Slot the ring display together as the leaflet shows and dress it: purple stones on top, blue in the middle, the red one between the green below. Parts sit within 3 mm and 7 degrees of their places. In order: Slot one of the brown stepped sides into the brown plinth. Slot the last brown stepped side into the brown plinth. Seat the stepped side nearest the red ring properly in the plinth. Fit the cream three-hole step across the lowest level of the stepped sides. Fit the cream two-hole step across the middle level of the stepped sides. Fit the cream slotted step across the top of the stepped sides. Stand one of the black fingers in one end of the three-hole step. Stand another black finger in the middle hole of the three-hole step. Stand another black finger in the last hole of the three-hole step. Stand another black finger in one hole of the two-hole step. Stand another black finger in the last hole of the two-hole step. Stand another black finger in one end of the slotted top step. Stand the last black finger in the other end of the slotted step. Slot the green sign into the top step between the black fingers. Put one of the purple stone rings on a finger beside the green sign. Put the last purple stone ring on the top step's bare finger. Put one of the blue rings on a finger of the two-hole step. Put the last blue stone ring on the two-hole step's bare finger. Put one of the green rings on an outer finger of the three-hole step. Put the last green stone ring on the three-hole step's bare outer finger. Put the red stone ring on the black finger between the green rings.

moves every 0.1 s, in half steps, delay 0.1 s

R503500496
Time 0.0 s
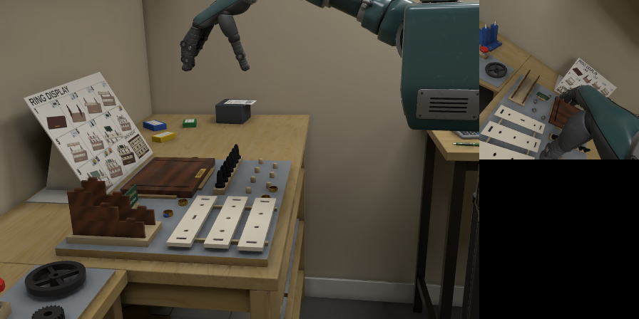C517 R484533501500600500404500529096t515488623i521606624m504606625r487607622l472604602e529492574

B500499504
B499498513
B499496526
B498494540
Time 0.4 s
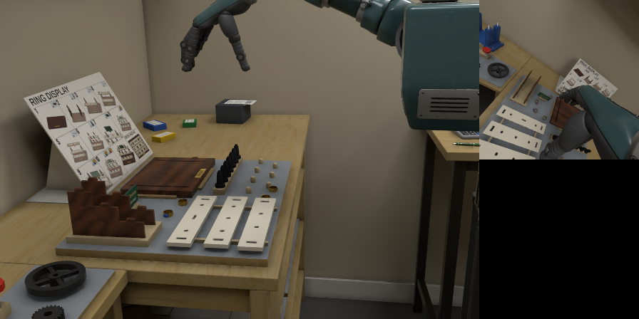C517 R484533499500600500404500527096t515488623i521606624m504606625r487607622l472604602e529492574

B498492553
B497490563
B497489571
B497488577
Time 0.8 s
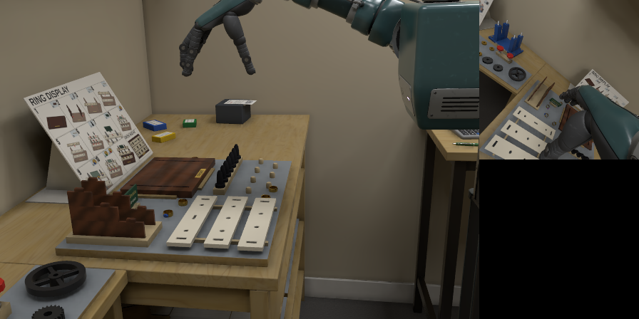C517 R487533484500600500401500512096t515488623i521606624m504606625r487607622l472604602e520492566

B497487581
B497487582
B497487580
B497488577
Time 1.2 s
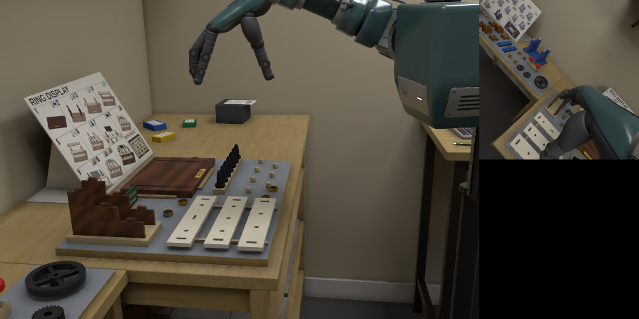C517 R495533464500600500401500489096t515488623i521606624m504606625r487607622l472604602e509492551

B497489571
B497490563
B498492552
B498493541
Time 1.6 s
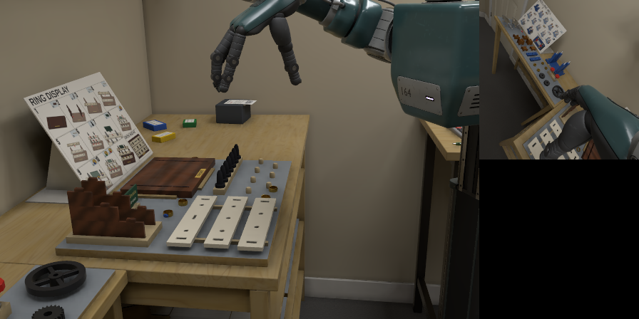C517 R505533447500600500405500470096t515488623i521606624m504606625r487607622l472604602e502492535

B499496528
B499498514
hold
hold
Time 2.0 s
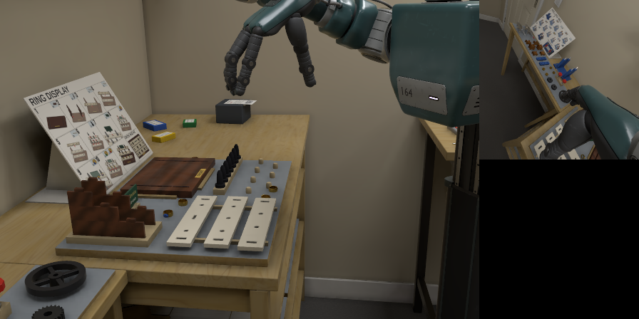C517 R509533442500600500407500463096t515488623i521606624m504606625r487607622l472604602e500492527

B500500500
Rm500497500
Ri498500500m500480498r500487501l500497502
Ri496500500m501453483r500460494l502476507
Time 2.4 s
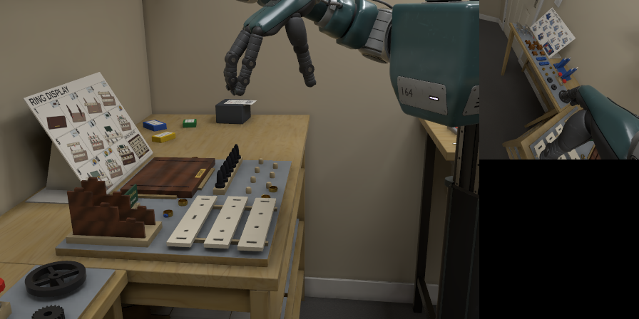C517 R509533442500600500407500463096t515488623i521606624m504604625r487606622l472604602e500492528

Ri495500500m502445459r502440468l506444494
Rm502462455r503451451l507440465
Ri498500500m501486469r503477455l504464454
Rl501493468
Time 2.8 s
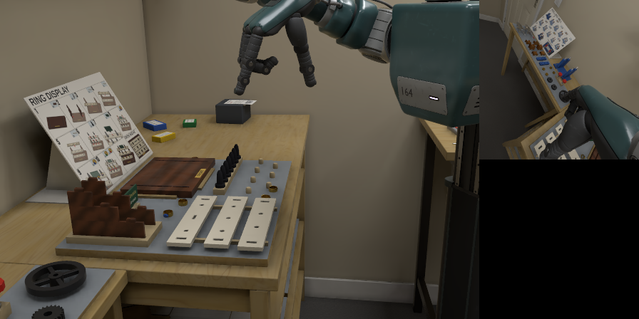C517 R509533442500600500407500463071t515488623i516604624m506544582r490541582l479540583e500492528

Rm500500496r500500492l500501487
Rt500501500i500499500r500501497l501501495
R486496508500502500500t500505501i500496501
R464490522500506500500t500506501i500495501r500500499
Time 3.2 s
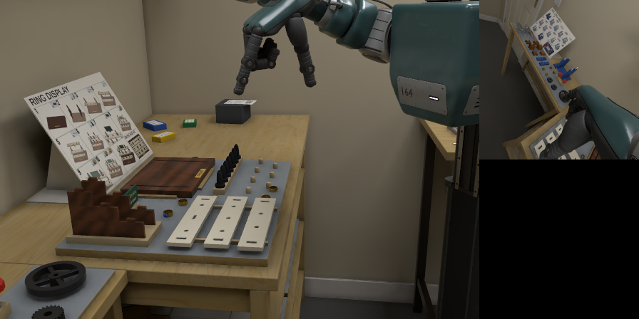C517 R509533442500600500407500463070t515489623i515604624m506544575r490540567l479539561e500492528

R436494540500510500500t500505501i500494501
R420502551500512500500t500512502i500487502m500500498r500500499l500500498
R411512558500514500500t500504500i500497500m501500500r499500500l500500499
R409516558500514502500t500509501i500492501m500500499r500500499l500500499
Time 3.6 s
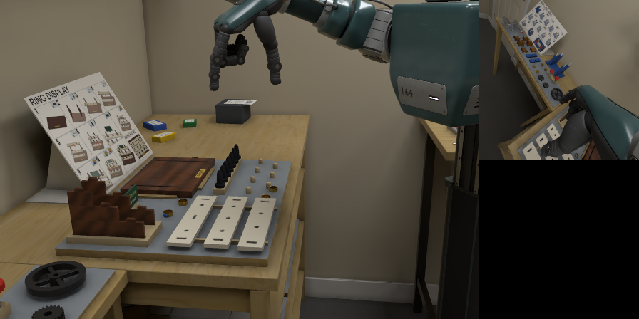C517 R496533451500600500405500470054t515499625i515593626m506544573r490540566l479539559e498494537

R409520556502514502500t500497499i500504499m500500501r500500501l500500501
R412524554502514502500
R412528554500514500500
R412528554500514500500
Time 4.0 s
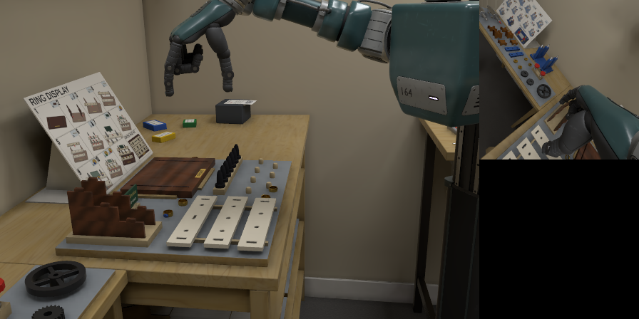C517 R477537463500600500402500479056t515498624i515595625m506544574r490540566l479539560e496499549

R412530554500514502500
R414532554502514502500
R416536555502514502500
R416540553500514500500
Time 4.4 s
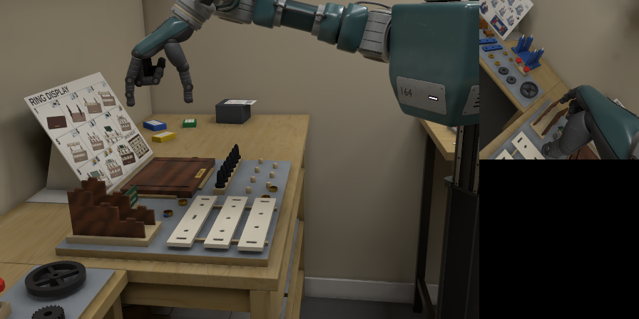C517 R458544475500600500401500489058t515497624i515596625m506544574r490540567l479539560e495505558

R416542551500514500500
R416546553500514502500
R420548551500514502500
R423552550500514502500
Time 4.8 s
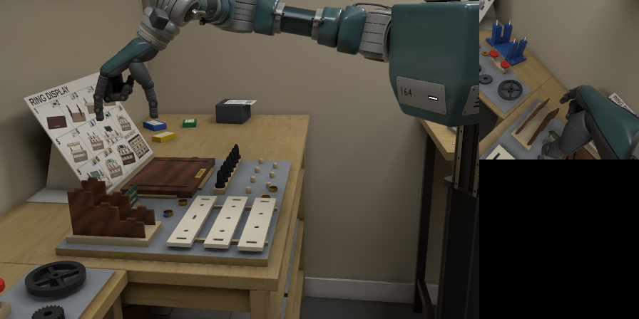C517 R441553486500600500400500499058t515497624i515596625m506544574r490540567l479539560e495511563

R425560546500514502500
R428566544500514502500
R436576540500514502500
R448582534502514502500
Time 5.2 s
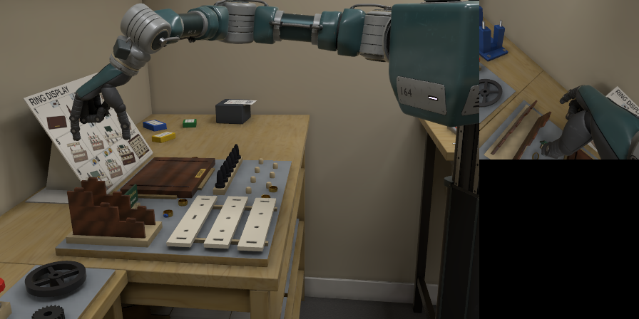C517 R425566496500600500400500509058t515497624i515596625m506544574r490540567l479539560e495517565

R464582522502512500500
R480572513500510500500
R493548505500506502500
hold
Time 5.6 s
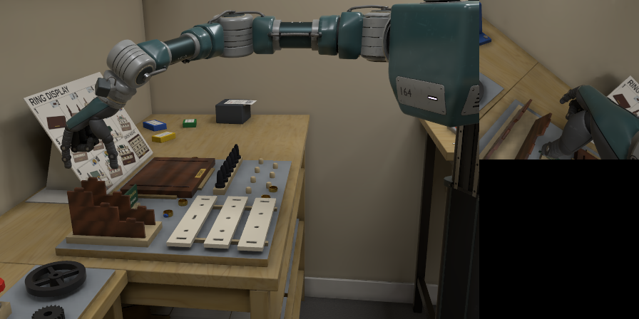C517 R418582500501600500401501516058t515497624i515596625m506544574r490540567l479539560e493524563

hold
hold
hold
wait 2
R505498497
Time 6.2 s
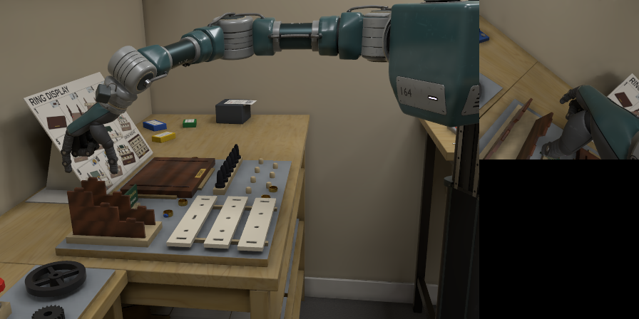C517 R418583500500600501401500517058t515497624i515596625m506544574r490540567l479539560e493525562

R507496497
hold
hold
hold
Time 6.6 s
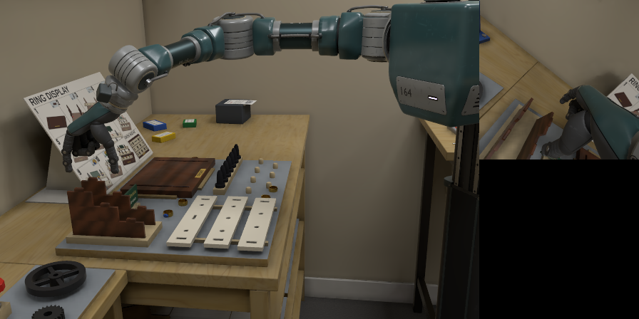C517 R418582500500600501401500517058t515497624i515596625m506544574r490540567l479539560e493525563

R502520498t500505500i500495500
R500540498t500510500i500494500
R500548498498500500500t500506500i500494500
R502538498t499505500i499494500
R504522499t500505500i500494500r500500499l500500499
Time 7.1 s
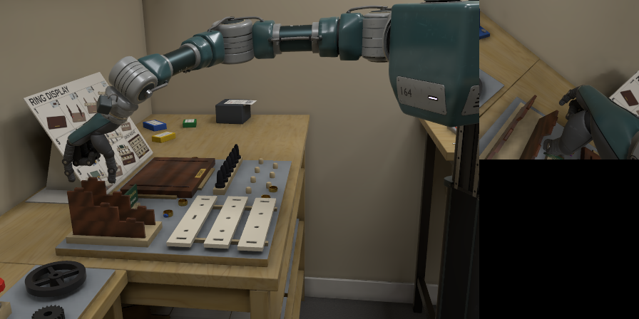C517 R418589500500600500401500517047t516505624i516590625m506544574r490540567l479539560e493528562

Rt501516500i501484500m500500497r500500497l500500498
Rt500502500i500497500m500499500r500500499l501500500
Ri500503500m500500501r500500501l500500501
Rt499493500i499507500l500500501
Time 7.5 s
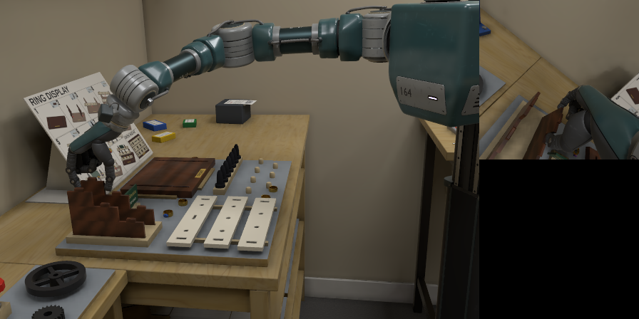C517 R418592500500600500401500517031t516514625i516578625m506544573r490540565l479539559e493530562

Rt500497500
Rt500505500i500495500
Rt500505500i500495500
Rt500505500i500495500
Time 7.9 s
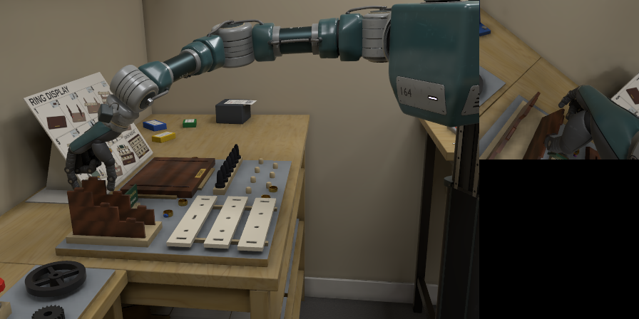C517 R418592500500600500401500517039t515509624i515584625m506544575r490540566l478539560e493530562

Rt500504500i500495500
Ri500495500
Rt500503500i500495500
hold
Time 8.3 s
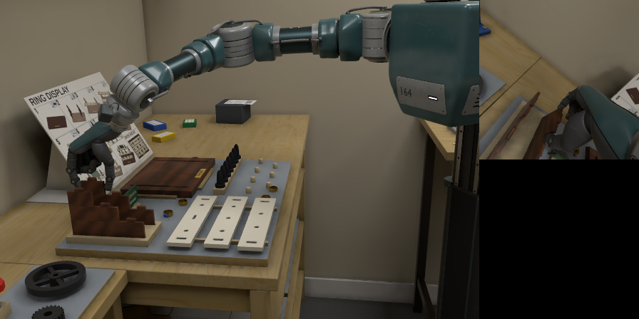C517 R418592500500600500401500517031t515514625i515577625m506544575r490540566l478539560e493530562

Rt501511498i501489498m500500497r500500498l501500498
Rt502520496i502481496r500500497
Rt502522496i503480495m500500497r500500497l501500497
R502494500t502523496i503478495m500500497r500500497
R502484500m500500497r500500497l501500497
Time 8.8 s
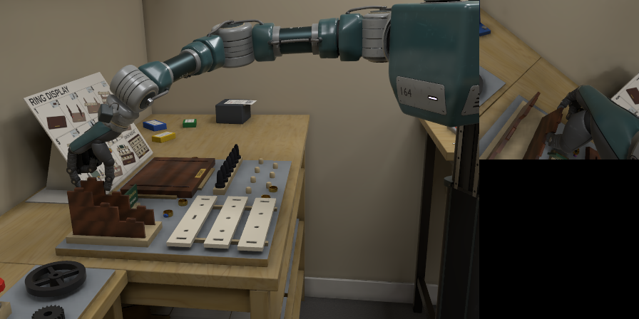C517 R418592500500600500401500517028t515516624i515575625m506544572r490540564l479539557e493530562

R502462498m500500497r500500497
R504438499m500500497r500500497l500500498
R506426511m500500497r500500497l500500498
R510430536e509462532
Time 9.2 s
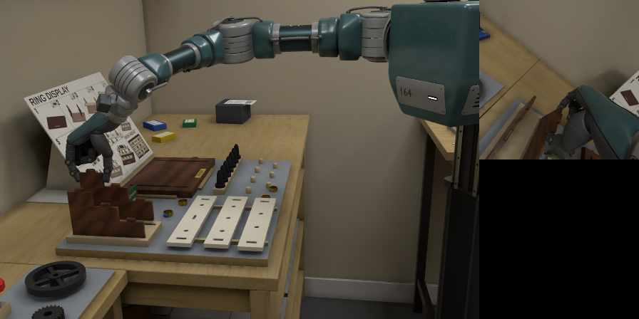C517 R418585500500600500401500517028t515516624i516575625m506544568r490540560l479539554e493527562

R513444565m500500497r500501498l500501498e517470556
R519460592500500498500
R522476607
R524486612m500501498r499501499l500501499
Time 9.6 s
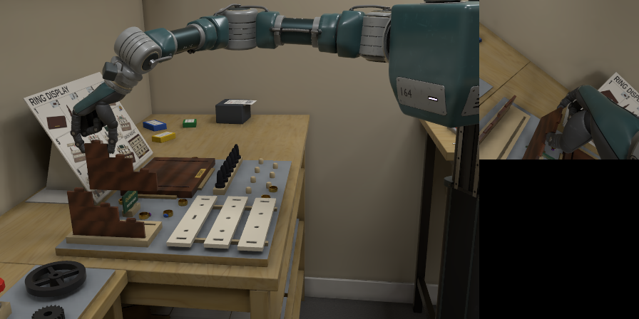C517 R420574512500600500401500517028t515516624i516575625m506544564r491540557l479540552e497521574

R522488609500500498500
R522492609
R524496612501500496500r500502499l500501500
R524498612
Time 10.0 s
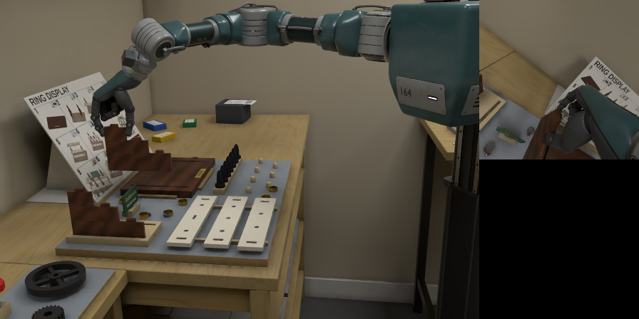C517 R424572535501600499401501517029t515516624i516575625m506545562r490541557l478541551e507521591

R524500612498500498500
R522502611
R524506612500502498500
R524508612501500496500
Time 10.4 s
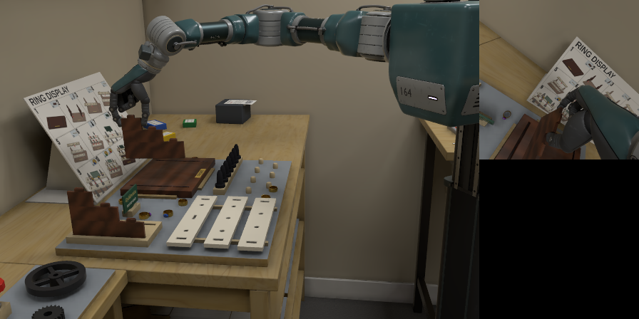C517 R429572558502600499401503517029t515516624i516575625m506545562r490543556l478542551e519523605

R524512612
R522516611
R522522607
R523528605500502498500
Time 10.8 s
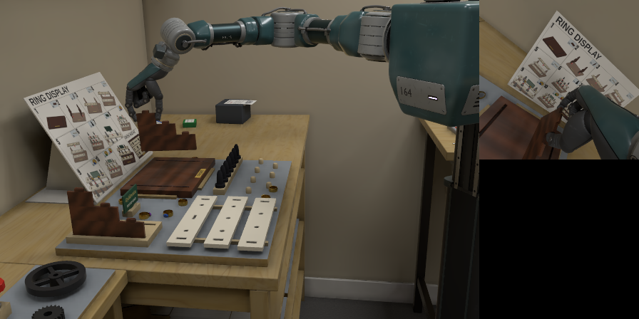C517 R434575580504600499402504517029t515516624i516575625m506545562r490543556l478542551e531526614

R519536589
R513544565
R510540536
R508520515500500500500
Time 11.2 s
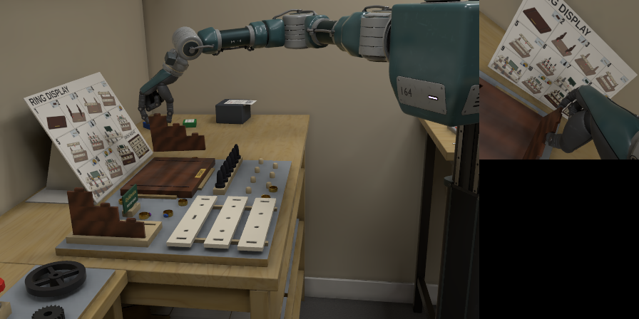C517 R437582599505600498402505517029t515516624i516575625m506545562r490543556l478542551e539527619

hold
hold
hold
R502498498
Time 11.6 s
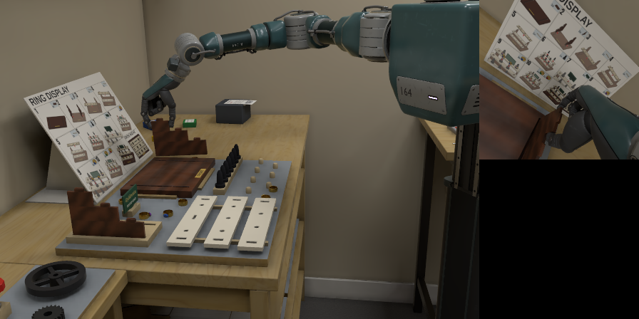C517 R438585601505600498402505517029t515516624i516575625m506545562r490543556l478542551e540527619

R502502498
R502504498
R505506497500502500500
R505506497
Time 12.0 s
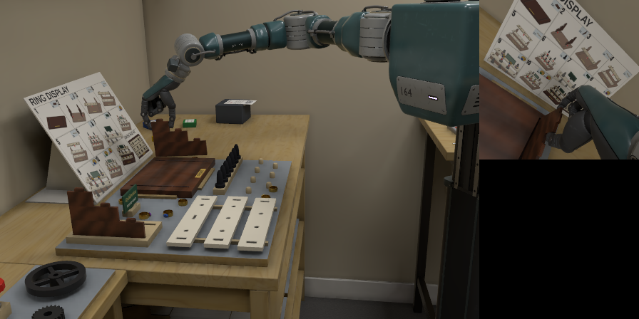C517 R438586601505600498402505517029t515516624i516575625m506545562r490543556l478542551e540527619

R504508499
R504510499
R502510498
R500508498
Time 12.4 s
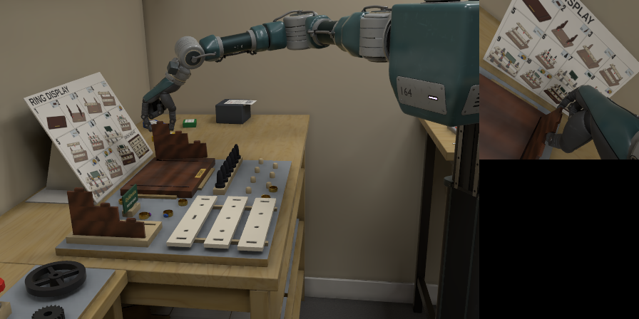C517 R438588601505600498402505518029t515516624i516575625m506545562r490543556l478542551e539527619

R500506498t503523495i501478495
R504508499499500504500
R511508498501500506500
R513508498501500506500
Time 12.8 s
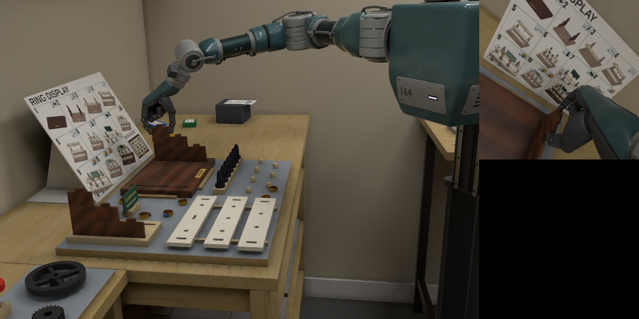C517 R438590600504600498402505518029t516516624i514575625m506545562r490543556l478542551e539527619

R511506498501500506500
hold
R504500499
hold
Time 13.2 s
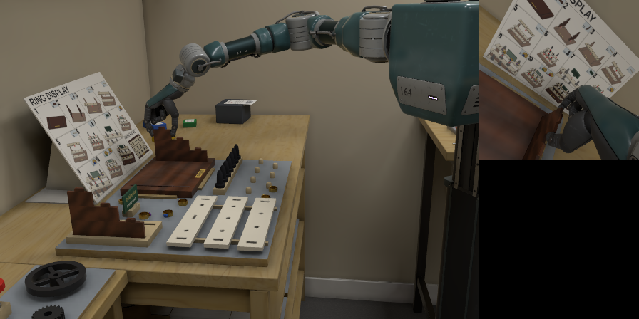C517 R439591601501600499402501518029t515516624i514575625m506545562r490543556l478542551e542528620

hold
Rt501514498i502486498
R504496499t500502500i500498500
Rt499487502i499515502m500500501r500500501l500500501
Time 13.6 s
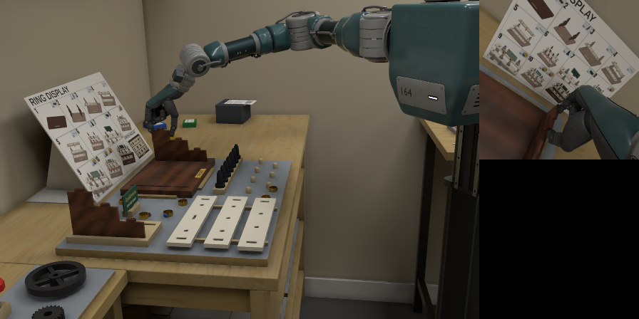C517 R439592601501600499402501518011t517528623i516562623m506545562r490543556l478542551e542528620

Rt499486501i498515501
R502496498t500491500i500508500
R501492496t500493500i500507500m500499504r500498502l500500501
R499474492t500493500i501507500m500499507r500498504l501497503
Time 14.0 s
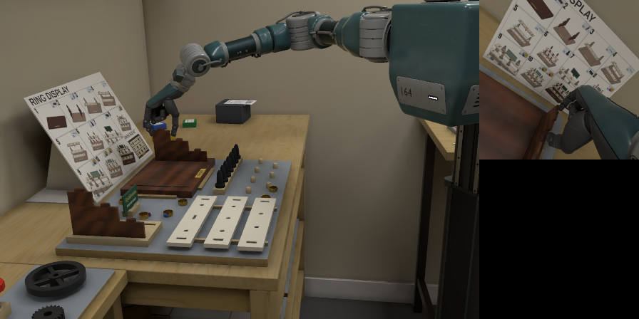C517 R439591601501600499402501518032t515514624i514578625m506545563r490543557l478542552e542528620

R493458483t500496500m500498507r500500504l501498503
R475456455m500500506r500499503l500499502
R458466424m500500504r500500502l501498503
R449478404r500500502e428492459
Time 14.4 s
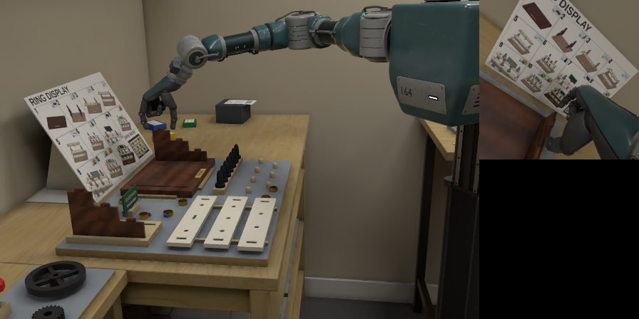C517 R437585597500600499402501518040t515509624i515585625m506543571r490541561l478540555e539527619

R450484398m500500502r500500502l501499503
R456488399r500500502
R462490398r500500502
R465492397r500500502l500501501
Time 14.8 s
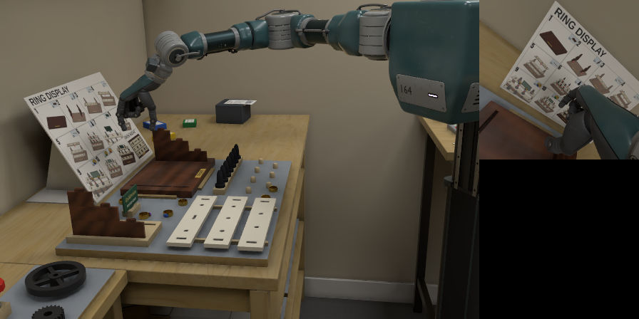C517 R426581577501600499402501518041t515508624i515585625m506543574r490541564l479538558e525526610

R467494393
R470494391r500499501
R474494390
R478496391
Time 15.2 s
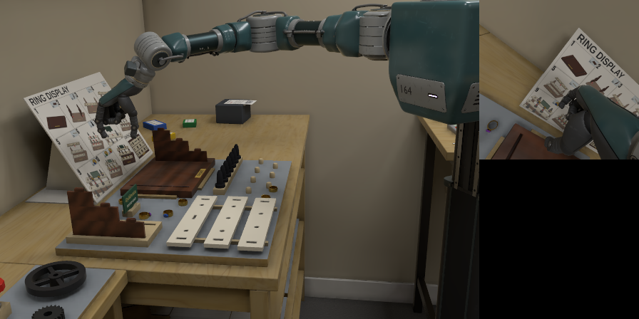C517 R418580556501600499402501518041t515508624i515585625m506543574r490541566l479539559e512526598

R482498389502498502500
R486498390
R490500389
R494500390
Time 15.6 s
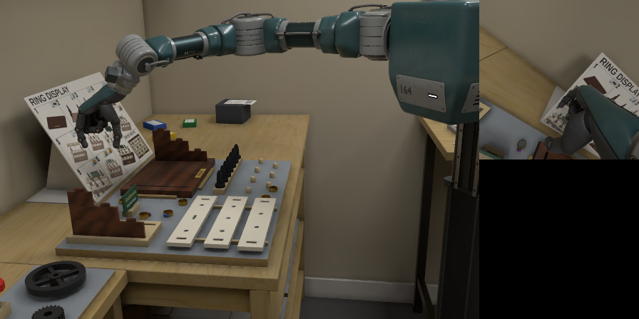C517 R413580534500600500402500517041t515508624i515585625m506543574r490540566l479539559e502527584

R499502388
R505502387
R509506388
R513508389
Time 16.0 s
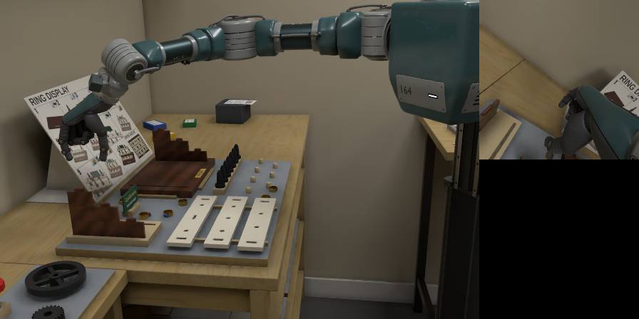C517 R411581512500600500402500517041t515508624i515585625m506543574r490540566l479539559e495527567

R518512394
R522520406
R521530426e493488436
R515542458e497490459
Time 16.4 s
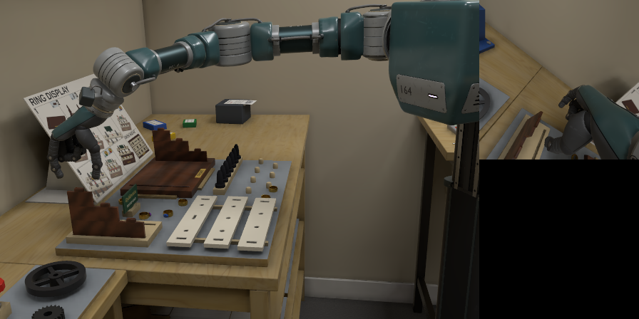C517 R414583490500600500402500517041t515508624i515585625m506543574r490540566l479539559e491529551

R507542485
R504532501
hold
hold
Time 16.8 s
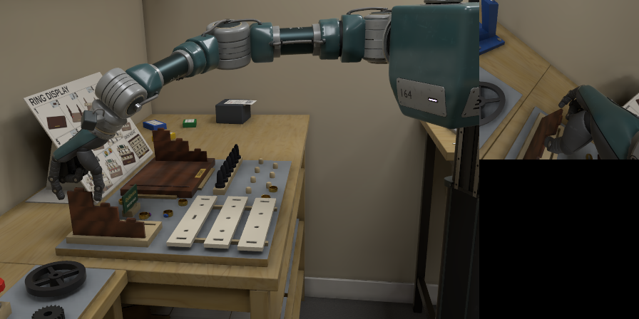C517 R415592485500600500402500517041t515508624i515585625m506543574r490540566l479539559e491528546

hold
Rt500503500i500496500
Rt500506500i500494500
Ri500494500
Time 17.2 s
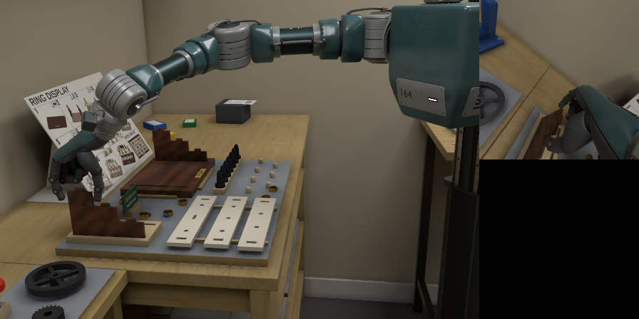C517 R415592485500600500402500517038t515510624i515583625m506543574r490540566l479539559e491528546

Rt500504500i500495500
Rt500499500i500495500
Ri500495500
hold
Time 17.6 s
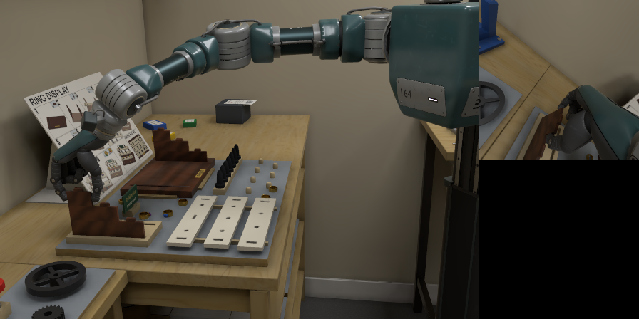C517 R415592485500600500402500517032t515512624i515576625m506543574r490540566l479539559e491528546

Rt500504500
Rt500513499i501490499m500500498r500501498l500500498
Rt501521497i502483496m500500497r500500497
R504498499t501522496i502480495m500500497r500500497l501500497
R504490499t502523496i503478495m500500497r500500497
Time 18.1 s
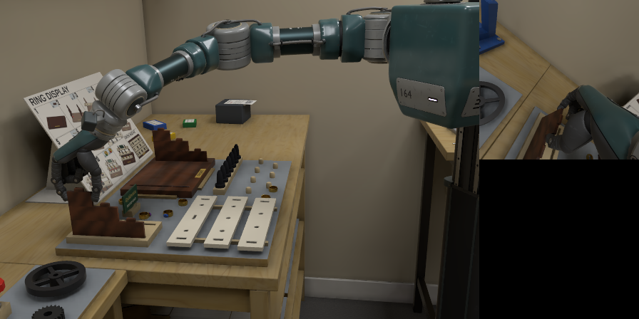C517 R415592485500600500402500517029t515514624i515574625m506543573r490540564l479539558e491529546

R504476501m500500497r500500497l501501497
R504456511m500500497r500500497
R508442524500500498500m500500497r500500497l500500498
R514436551m500500497r500500497l500500498
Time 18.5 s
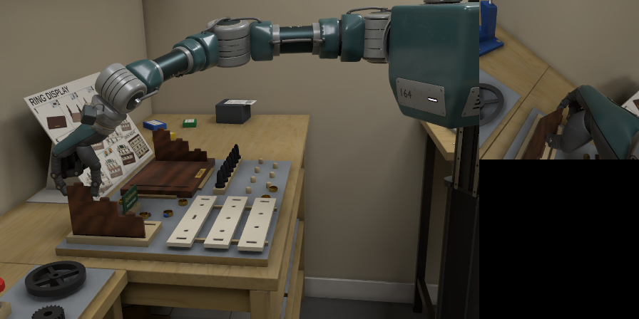C517 R415588486500600500402500517029t515514624i516574625m506543569r490540561l479540555e491526547

R518442576500500498500
R520456595498500498500m500500497r499501498l500501498
R522468599499500496500
R523480601
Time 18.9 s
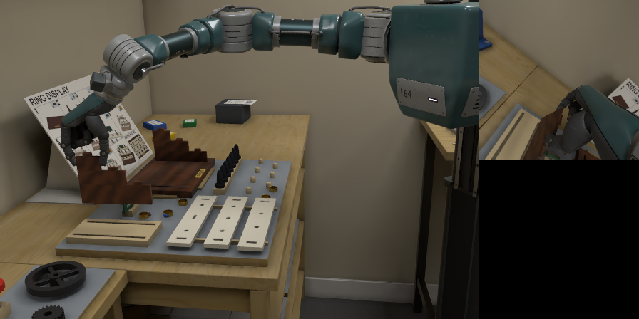C517 R418576500501600499402501518029t515514624i516574625m506544565r490540558l479540552e493521562

R521484601m500501499r500501499l500501499
R523492601500500498500
R523498603501500496500
R523506603m500501499r500502499
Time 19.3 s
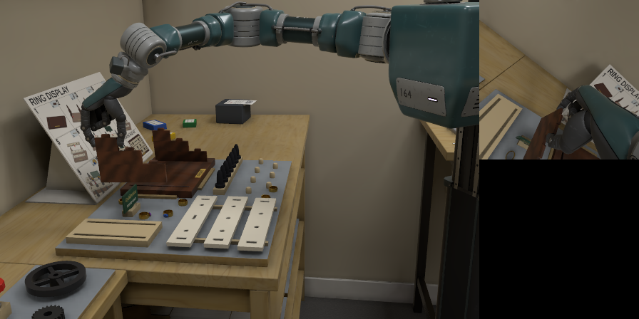C517 R423574520503600499402503518029t515514624i516574625m506544563r490541556l478541551e500520580

R521514601501500496500
R522526597
R519536589498500498500
R515544565498500498500
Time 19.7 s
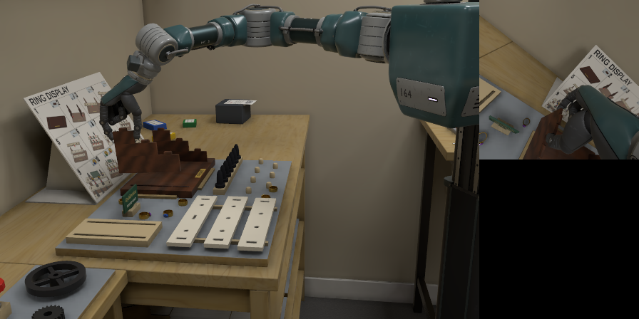C517 R427577541505600499402505518030t515514624i516574625m506545562r490543556l478542551e510523595

R511546540
R508530515
hold
R502498498
